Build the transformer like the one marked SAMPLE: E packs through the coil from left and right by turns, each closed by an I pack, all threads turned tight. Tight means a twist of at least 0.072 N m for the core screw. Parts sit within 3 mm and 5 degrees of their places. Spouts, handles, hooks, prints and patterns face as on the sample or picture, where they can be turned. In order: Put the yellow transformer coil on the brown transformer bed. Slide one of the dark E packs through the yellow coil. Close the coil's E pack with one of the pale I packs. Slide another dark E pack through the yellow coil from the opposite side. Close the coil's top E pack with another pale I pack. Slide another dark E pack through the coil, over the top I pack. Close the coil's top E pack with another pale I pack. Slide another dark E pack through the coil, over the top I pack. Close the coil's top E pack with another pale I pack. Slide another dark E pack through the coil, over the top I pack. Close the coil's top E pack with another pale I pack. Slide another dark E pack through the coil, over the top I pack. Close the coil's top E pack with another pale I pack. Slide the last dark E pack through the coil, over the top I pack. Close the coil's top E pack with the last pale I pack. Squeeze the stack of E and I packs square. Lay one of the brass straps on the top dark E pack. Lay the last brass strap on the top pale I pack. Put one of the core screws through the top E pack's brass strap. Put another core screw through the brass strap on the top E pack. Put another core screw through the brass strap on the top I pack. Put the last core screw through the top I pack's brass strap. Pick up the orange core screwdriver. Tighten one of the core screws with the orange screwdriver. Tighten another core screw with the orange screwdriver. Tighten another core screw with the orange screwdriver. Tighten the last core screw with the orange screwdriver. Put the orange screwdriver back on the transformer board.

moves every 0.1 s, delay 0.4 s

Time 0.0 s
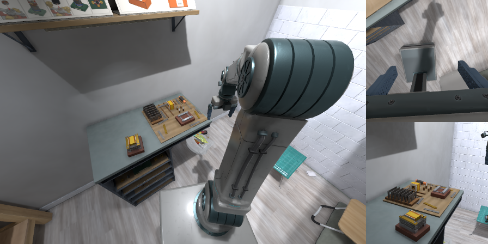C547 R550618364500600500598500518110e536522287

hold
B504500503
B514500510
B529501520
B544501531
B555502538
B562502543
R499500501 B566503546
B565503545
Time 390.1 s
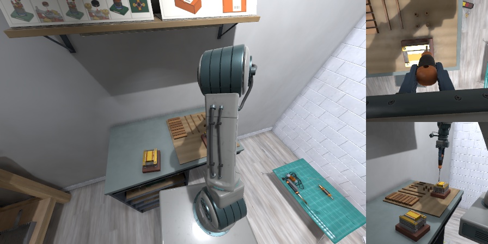C547 R559623383499600502598501521031e522531311

R498503499498558501500
R498503499499559501500e478514513
R498503499499559501500
R498503500499559501500
R498503500499555501500e479518514
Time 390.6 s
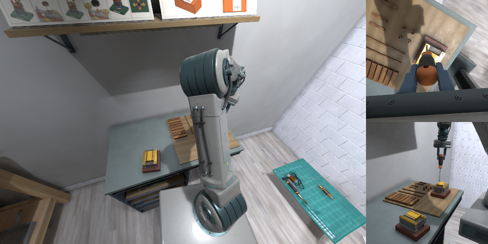C547 R560623382500600501571501429031e513534314

R499503500499537501500
R498503500500517501500
hold
hold
hold
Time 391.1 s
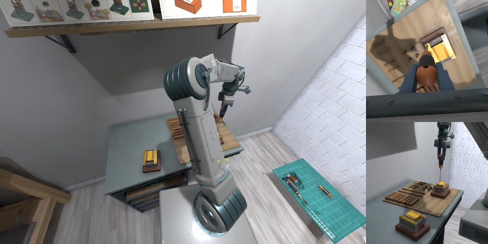C547 R559623383500600501481501402031e503541320

R498503500499519501500
R499503500500537501500
R498503500499546501500e483519513
R498503500499544501500
R498502500499529501500
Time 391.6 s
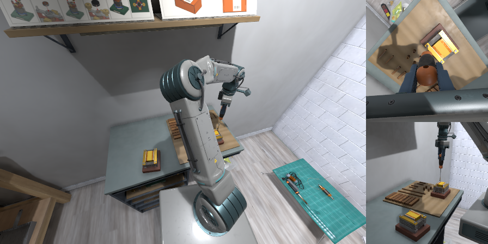C547 R559623383500600501467501406031e501542321

R498502499499513501500
hold
hold
R498502499499518502500
R498503499499536502500
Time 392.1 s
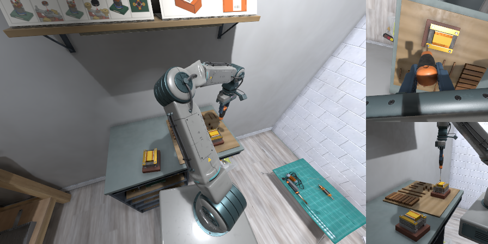C547 R559623383501600501418501443031e495549325

R498503499499546501500e487521514
R497503500499544501500
R498503500499530501500
hold
hold
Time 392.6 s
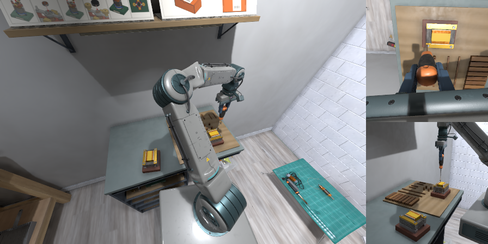C547 R559623383500600502406501465031e493552326

hold
R498500500
R498497500500497502500
R498497500500478502500
R499498500500456501500e511481489
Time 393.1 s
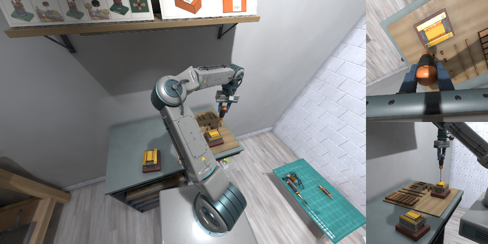C547 R559623383501600501400501506031e489557330

R500499500501444501500
R500500500501442501500
R501499500500442501500e519478486
R501499501501441500500
R501499501501441500500
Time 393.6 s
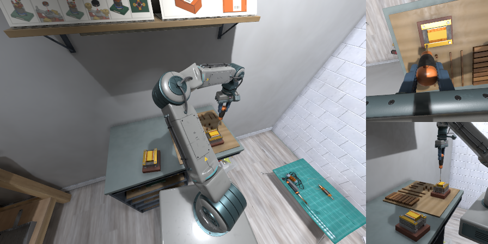C547 R559622382500600500405500468031e492553328

R500500501501445500500e519482487
R500502501502464501500
R500504502502488500500
R498504502502517500500
R498503502501539500500
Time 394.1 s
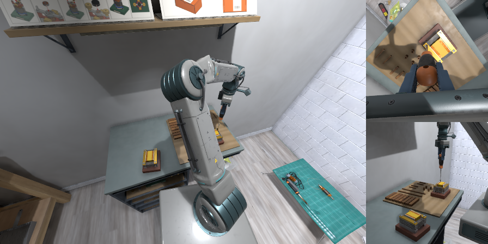C547 R559622382499600499486499401031e504541320

R499503502501550500500e480517511
R499503501501549500500
R499503501501532500500
R499503501501514500500
hold
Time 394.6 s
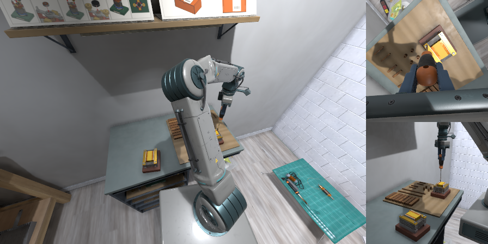C547 R559623382500600500467499406031e502542321

hold
R499503501501523501500
R499503500501546500500e484519511
R499503501501558500500
R498503501500555500500
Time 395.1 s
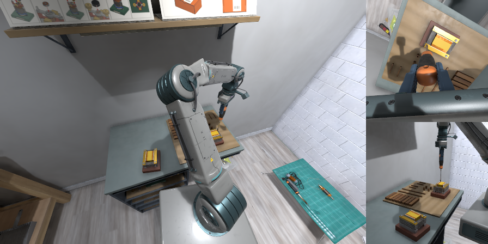C547 R559623382500600500435500424031e498547324

R499503500500537500500
R499503500
R498503500501504501500
hold
hold
